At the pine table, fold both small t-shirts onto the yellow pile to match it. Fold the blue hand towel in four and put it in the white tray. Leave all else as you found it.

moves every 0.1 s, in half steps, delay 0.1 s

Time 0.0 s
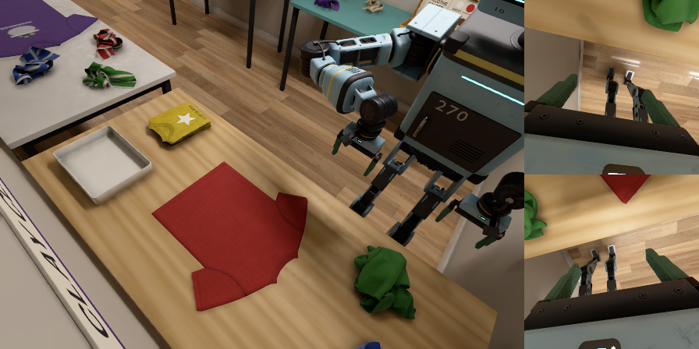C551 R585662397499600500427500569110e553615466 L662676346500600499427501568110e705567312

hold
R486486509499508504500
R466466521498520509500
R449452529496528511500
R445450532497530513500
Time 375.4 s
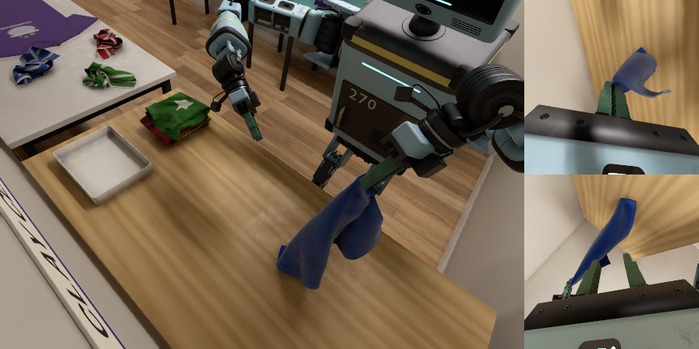C551 R509637391545548425528572563039e486594507 L556597325453588496585546527003e652574311

R507488496510512467500 L505484505500528502500
R507492496510512467500 L505488505500528502500
R507490494508512468500 L506482507500526502500
R507488494508512468500 L506482507500526502500
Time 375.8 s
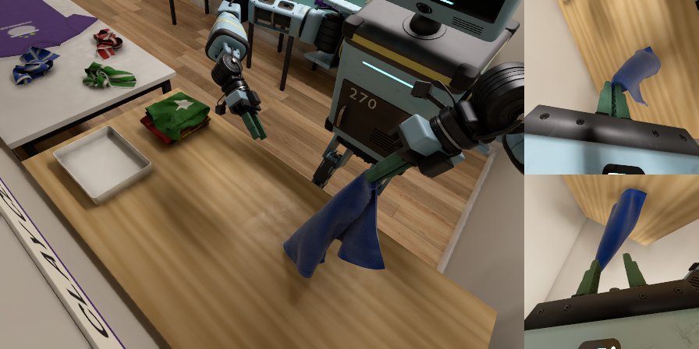C551 R511634390549541423550558564039e486595507 L557593326452588506588547508003e653575310

R507488494510510467500 L506484507500528502500
R507488494510510467500 L506486507500528500500
R505490495510512467500 L506484507500528500500
R505490495508512468500 L507482505498528502500
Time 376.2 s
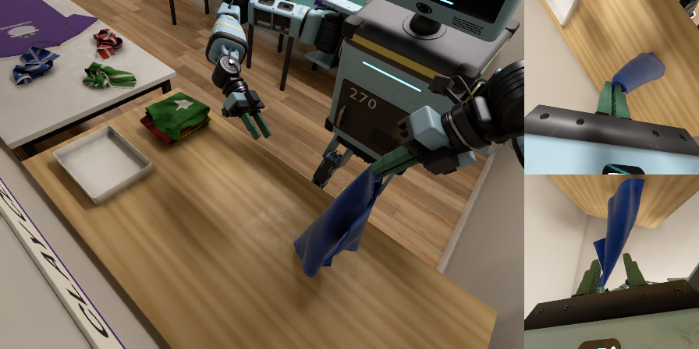C551 R512632388552534422567540562039e486596506 L558590327454587516588547491003e652576310

R507490494508512468500 L507484507500528502500
R507488494510512467500 L507484507500526502500e494496501
R505488495510512467500 L506484507500526502500e494496501
R505488495508512468500e500500502 L507484507500528502500e488496500
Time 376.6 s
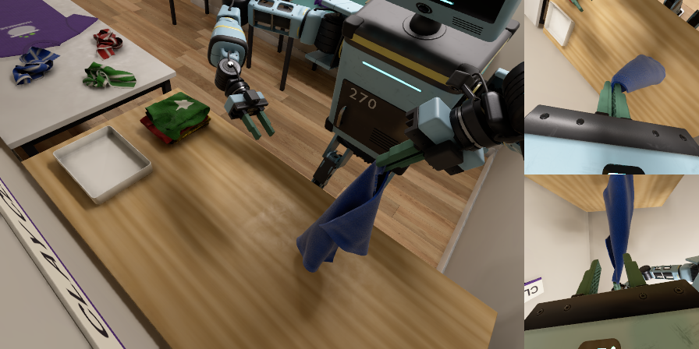C551 R514629387553527419580517558039e486597507 L559587329457587525583549473003e650576310

R505490497508510470500 L507484505500526502500e486498501
R504494497504506481500 L505488503500516502500e494498501
L502498502500506500500
hold
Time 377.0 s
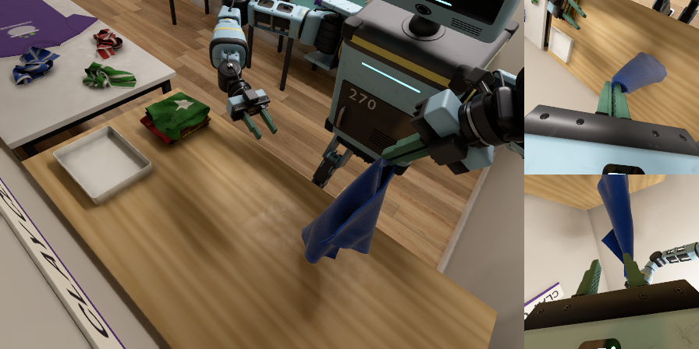C551 R515628386552521417585500553039e486598507 L561584330460586531578550461003e649576310

hold
hold
hold
hold
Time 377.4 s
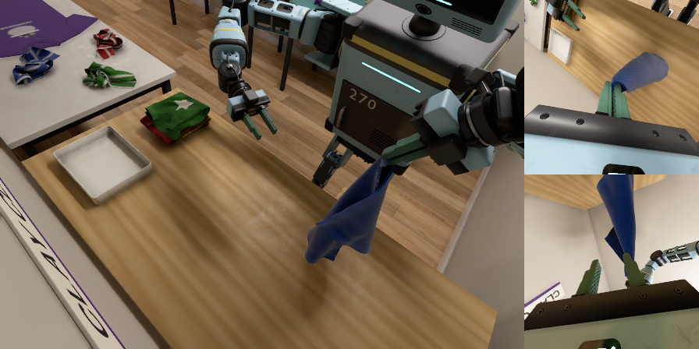C551 R515628386552521417585500553039e486598507 L561584330461587531578549461003e649576310

hold
hold
hold
hold
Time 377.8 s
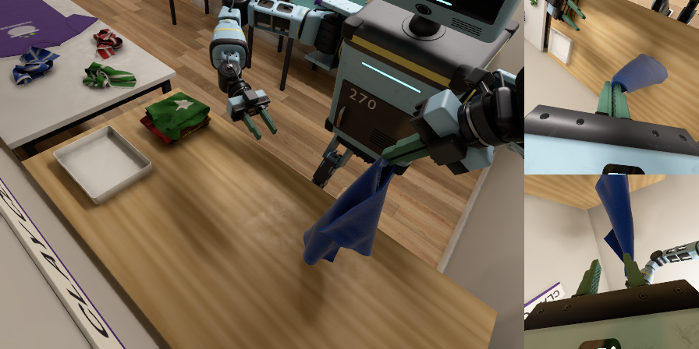C551 R515628386552521417585500553039e486598507 L561584330461587531578549461003e649576310

hold
hold
hold
hold
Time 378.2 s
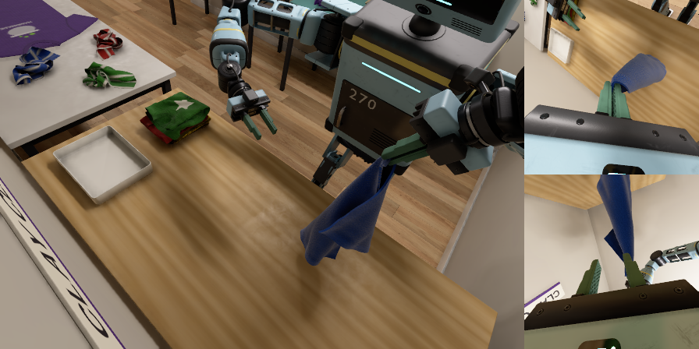C551 R515628386552521417585500553039e486598507 L561584330461587531578549461003e649576310

hold
hold
hold
hold
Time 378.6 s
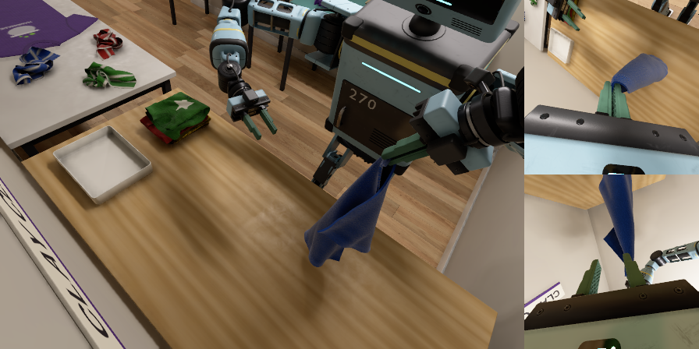C551 R515628386552521417585500553039e486598507 L561584330461587531578549461003e649576310

hold
hold
hold
hold
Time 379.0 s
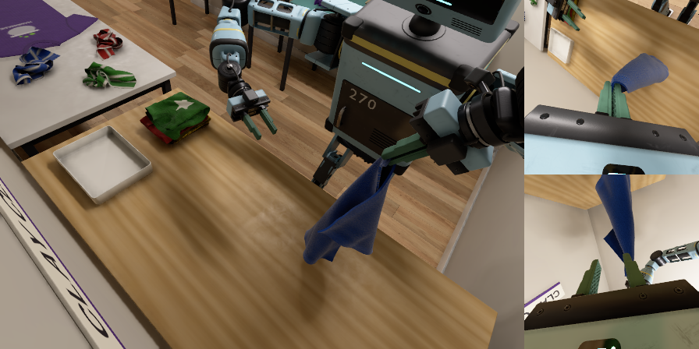C551 R515628386552521417585500553039e486598507 L561584330461587531578549461003e649576310

hold
hold
hold
hold
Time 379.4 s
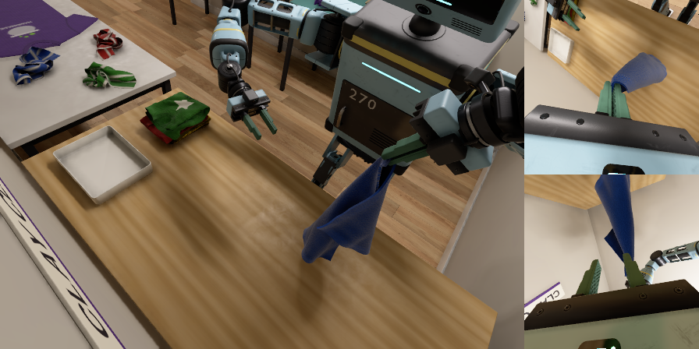C551 R515628386552521417585500553039e486598507 L561584330461587531578549461003e649576310

hold
hold
hold
hold
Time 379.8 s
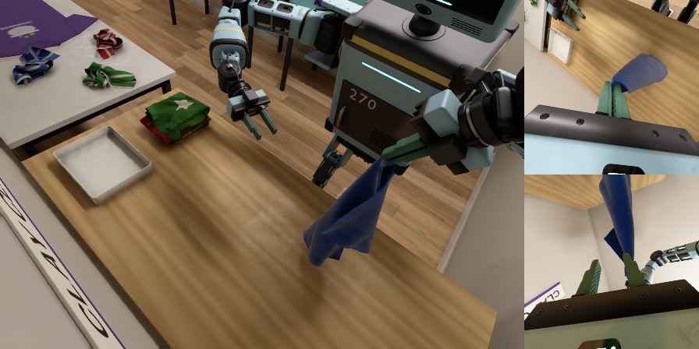C551 R515628386552521417585500553039e486598507 L561584330461587531578549461003e649576310

hold
hold
hold
hold
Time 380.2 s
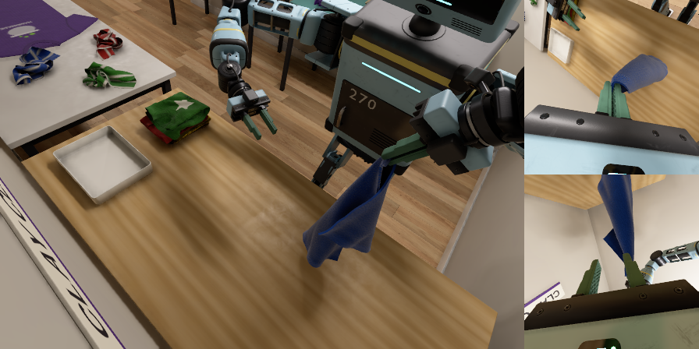C551 R515628386552521417585500553039e486598507 L561584330461587531578549461003e649576310

hold
hold
hold
hold
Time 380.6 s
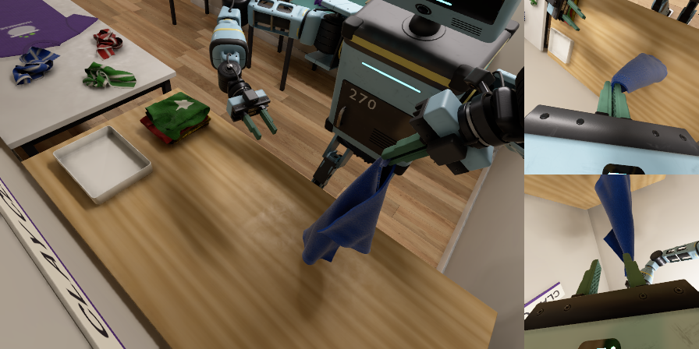C551 R515628386552521417585500553039e486598507 L561584330461587531578549461003e649576310

hold
hold
hold
hold
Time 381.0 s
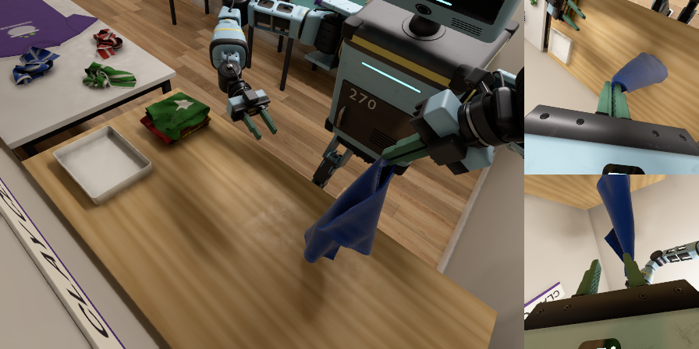C551 R515628386552521417585500553039e486598507 L561584330461587531578549461003e649576310

hold
hold
hold
hold
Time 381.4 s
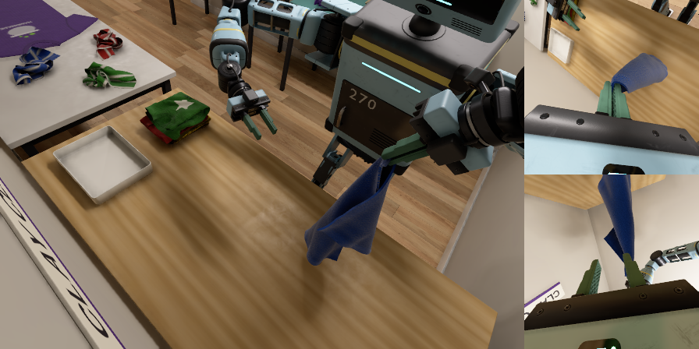C551 R515628386552521417585500553039e486598507 L561584330461587531578549461003e649576310

hold
hold
hold
hold
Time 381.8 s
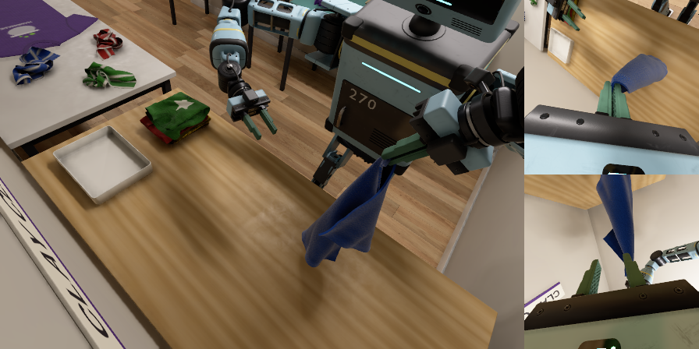C551 R515628386552521417585500553039e486598507 L561584330461587531578549461003e649576310

hold
hold
hold
hold
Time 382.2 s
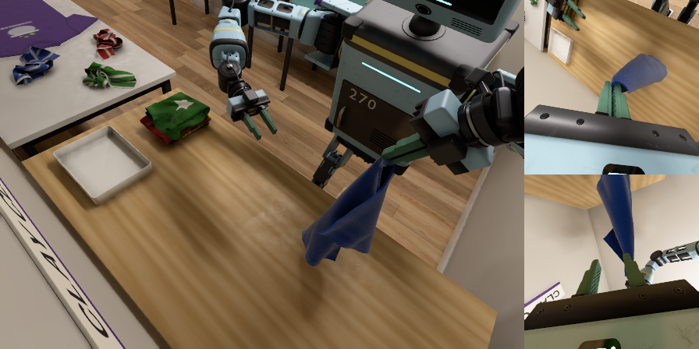C551 R515628386552521417585500553039e486598507 L561584330461587531578549461003e649576310

hold
hold
hold
hold
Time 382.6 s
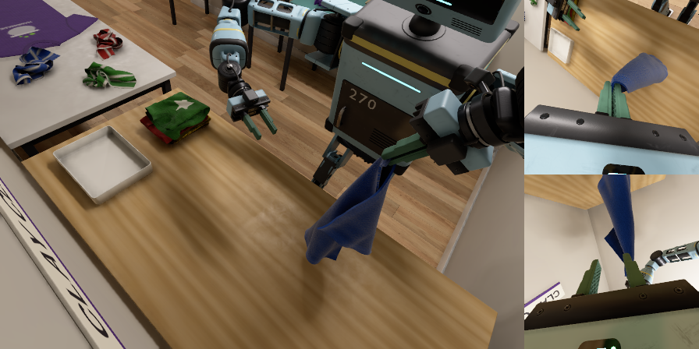C551 R515628386552521417585500553039e486598507 L561584330461587531578549461003e649576310

hold
hold
hold
hold
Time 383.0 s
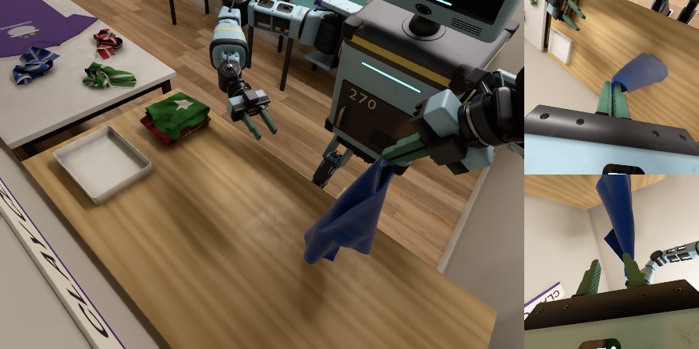C551 R515628386552521417585500553039e486598507 L561584330461587531578549461003e649576310

hold
hold
hold
hold
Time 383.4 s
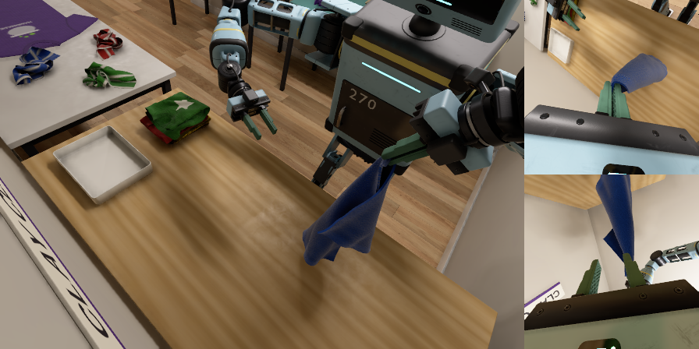C551 R515628386552521417585500553039e486598507 L561584330461587531578549461003e649576310

hold
hold
hold
hold
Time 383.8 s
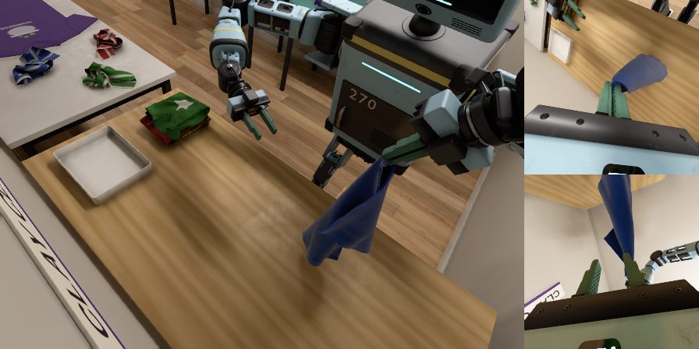C551 R515628386552521417585500553039e486598507 L561584330461587531578549461003e649576310

hold
hold
hold
hold
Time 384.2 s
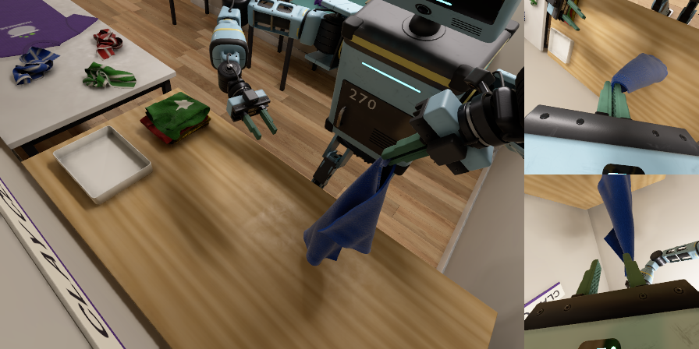C551 R515628386552521417585500553039e486598507 L561584330461587531578549461003e649576310

hold
hold
hold
hold
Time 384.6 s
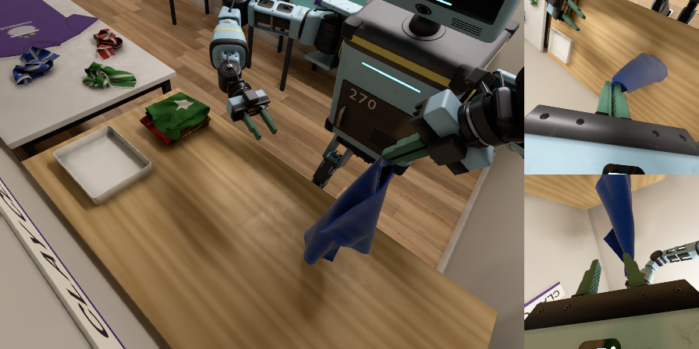C551 R515628386552521417585500553039e486598507 L561584330461587531578549461003e649576310

R501498496502498500500
R508494468505490503500
R516490438506480507503
R521488420506476509500
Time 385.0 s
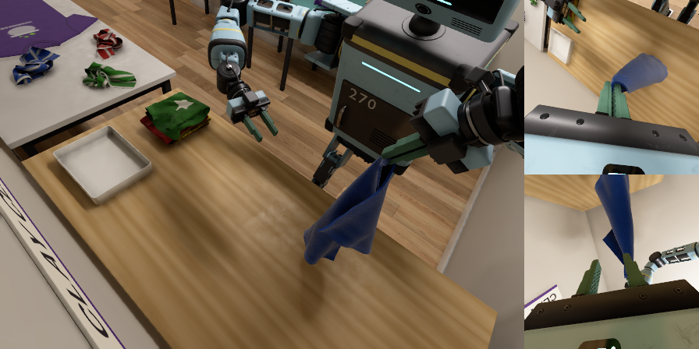C551 R516627380557524422581501559042e483595498 L561584330461587531578549461003e649576311

R521490420508476511500
R519488423508474511500
R519486425508474509500e502466387 L500498502
R519488423508476509500
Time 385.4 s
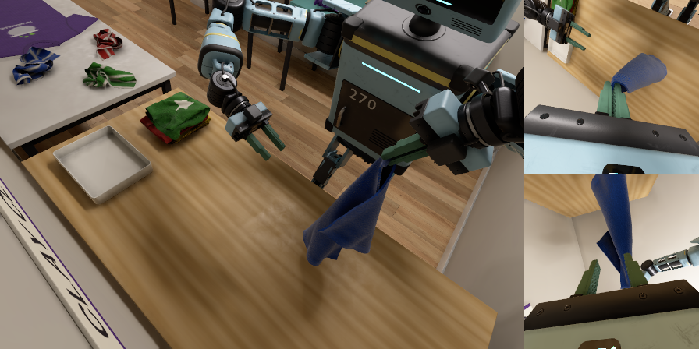C551 R520624363569533436568502574042e481589473 L561584330461587531578549461003e649576310

R519488423506476511500
R517490423506476511500
R517490423508476509500
R517490423508476509500
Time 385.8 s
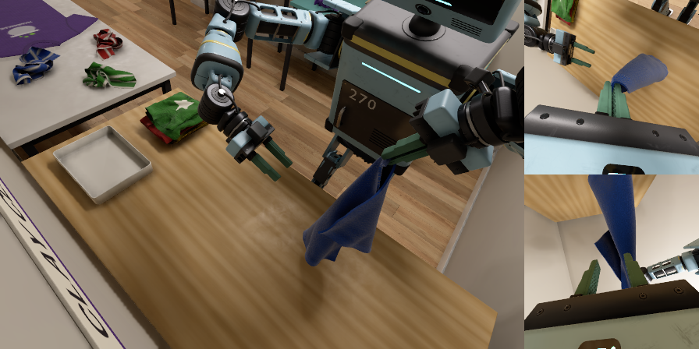C551 R524622346577541451553502585042e487585449 L561584330461587531578549461003e649576310

R515488425506476509503
R513488434506480509500e562498395
R511492445506484507500
R512492451504486507500
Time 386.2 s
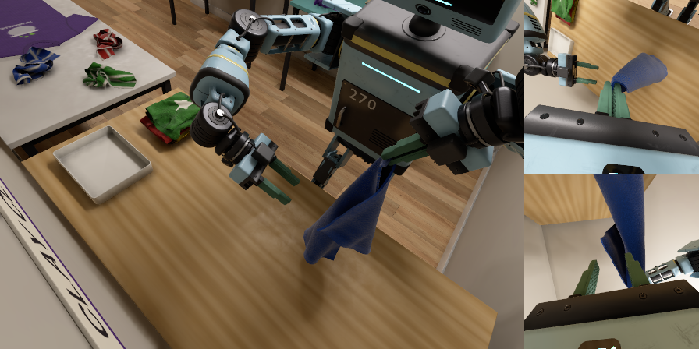C551 R527619332581548466538500592045e500586426 L561584330461587531578549461003e649576311

R521506465503490504500
R532516477
R534524487
R536522489
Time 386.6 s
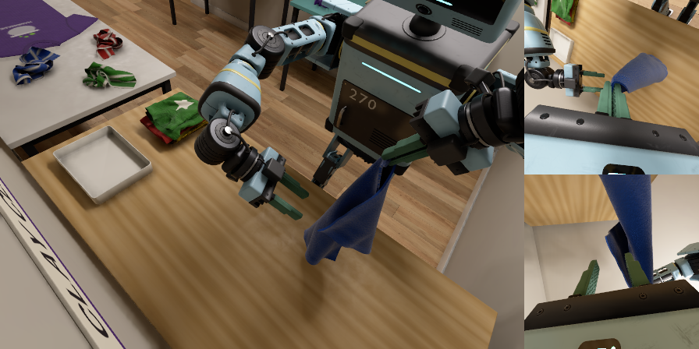C551 R533622327582550471534499594045e507589417 L561584330461587531578549461003e649576310

R536522487
R536522487
R523514491
hold
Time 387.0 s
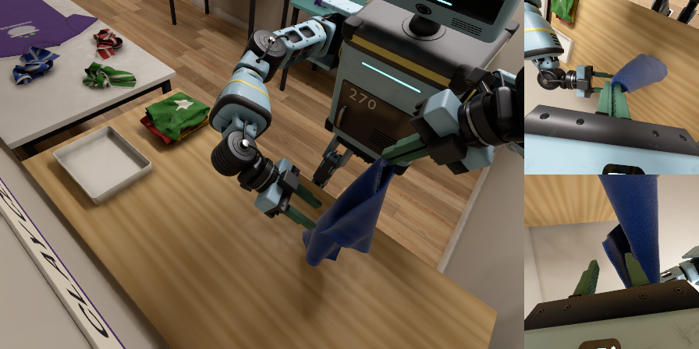C551 R540626324582550471534499594045e508591416 L561584330461587531578549461003e649576310

hold
hold
hold
hold
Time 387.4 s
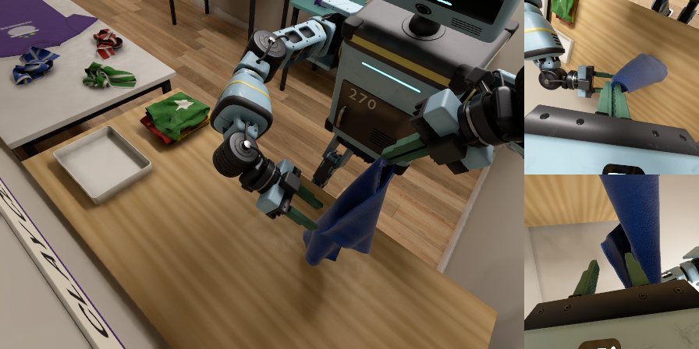C551 R540626324582550471534500594045e508591416 L561584330461587531578549461003e649576311

R500500500
hold
hold
hold
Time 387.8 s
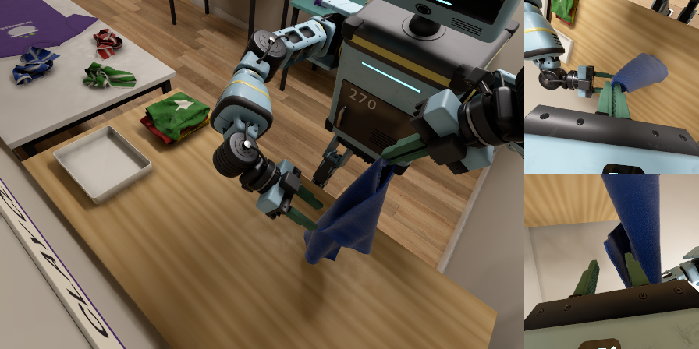C551 R540626324582550471534500594045e508591416 L561584330461587531578549461003e649576311

hold
R509506496500500500497
R519512492
R525516491
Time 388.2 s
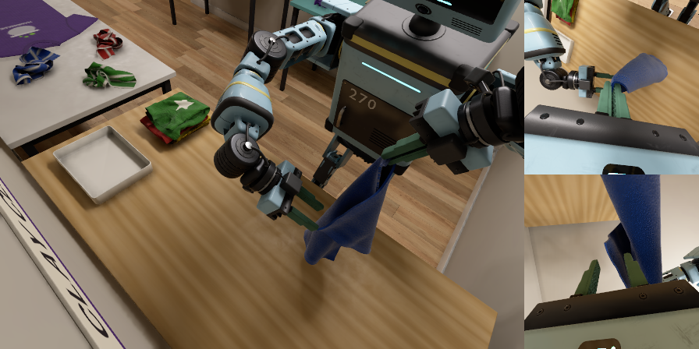C551 R542628323582550471534500594042e508591415 L561584330461587531578549461003e649576311

R523516491
R523516493
R523516493
R523516491500500500497
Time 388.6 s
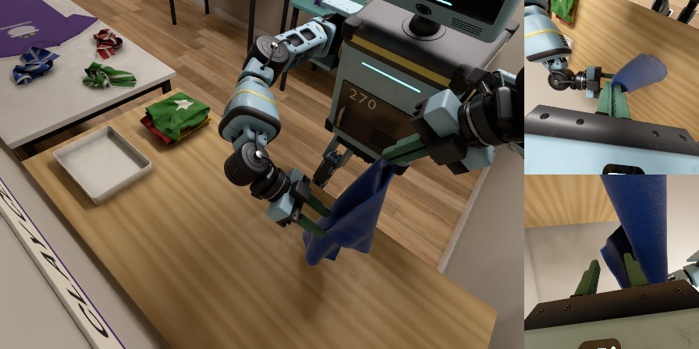C551 R547631322582550471534500594042e510593414 L561584330461587531578549461003e649576310

R521514492
R513508495
hold
hold
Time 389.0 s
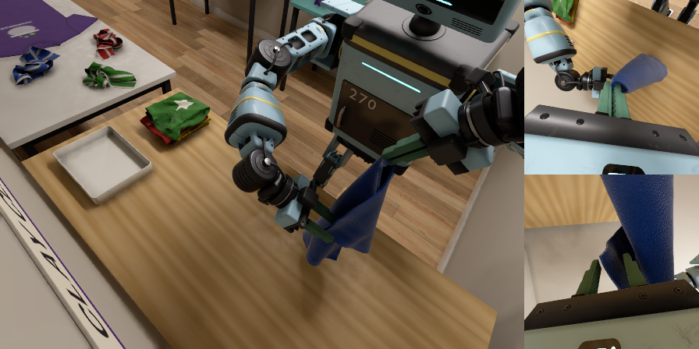C551 R550633320582550471534500594039e511594412 L561584330461587531578549461003e649576310

R498500500500502500491
hold
hold
hold
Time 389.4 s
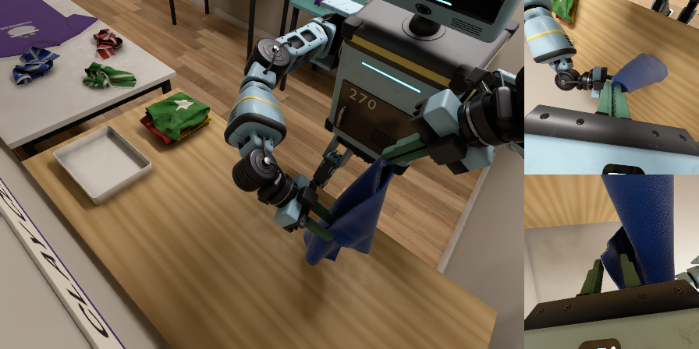C551 R550633321581550470535500594030e511594413 L561584330461587531578549461003e649576310

R502500500500500500490
hold
hold
hold
R500500500500498500493
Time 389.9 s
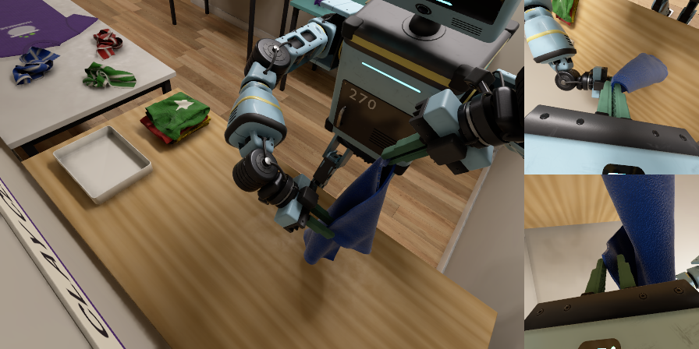C551 R550633320581550470535500594020e511594413 L561584330461587531578549461003e649576310

Re505494497
hold
hold
hold
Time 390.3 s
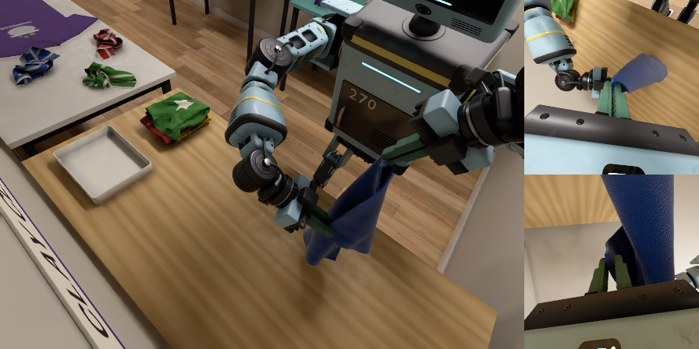C551 R550633320582550471534500594013e511593412 L561584330461587531578549461003e649576310

R498500500500500500493
R498500500500500500493
R500500500500500500504
hold
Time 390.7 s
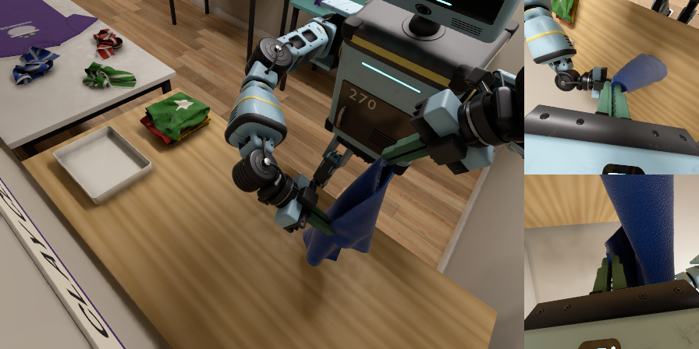C551 R550633320582550471534500594006e511593412 L561584330461587531578549461003e649576310

R500500500500500500495
hold
hold
hold
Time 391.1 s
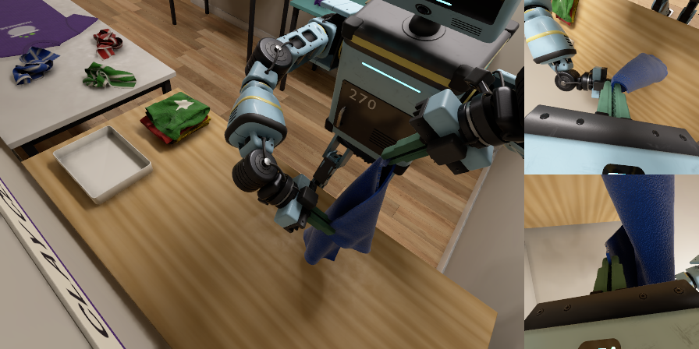C551 R550633320582550471534500594003e511593412 L561584330461587531578549461003e649576310

hold
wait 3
R496498501493500506500 L501500504496510503500
R492494502488498511500 L500500508491520506500
R491492504488496513500 L500500512489524508500
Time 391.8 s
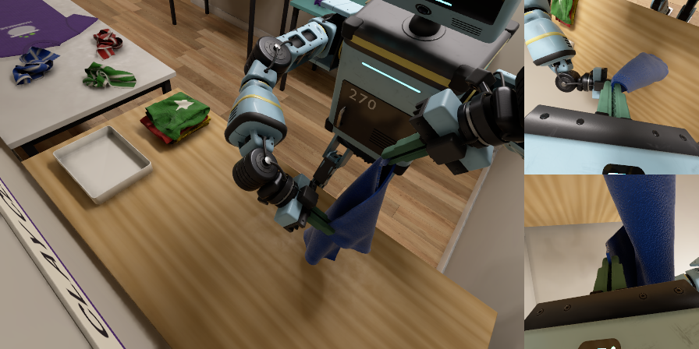C551 R549632321580552469534505594003e510592414 L561584330461587531574550454003e648576310

R493492504488496513500 L500500512491524508500
R490492502486496513500 L502502510491522508500
R490492502486496511500 L502502510491522508500
R490492502486496511500 L500500510491524508500
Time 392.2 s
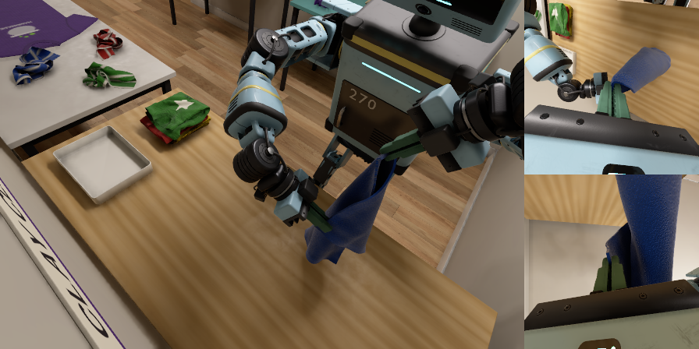C551 R547631321576556466530516594003e508589416 L561585333462587532562550439003e647578310

R490492502486496513500 L500500510491524508500
R490492502486496513500 L500500510491524508500e500500500
R493494504486496513500 L502502510491524508500
R493492504486496513500 L502500510491524508500
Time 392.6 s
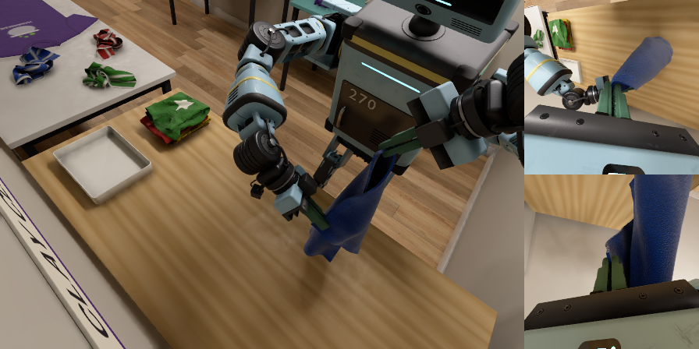C551 R545629322572559463525528593003e506586418 L561585335463587533547549426003e647578310

R490490502486496511500 L500500512491524508500
R490492502488496511500 L500502512491522508500
R490492502488496513500 L500502512491522508500
R488486502487494515500 L503502516491522508500
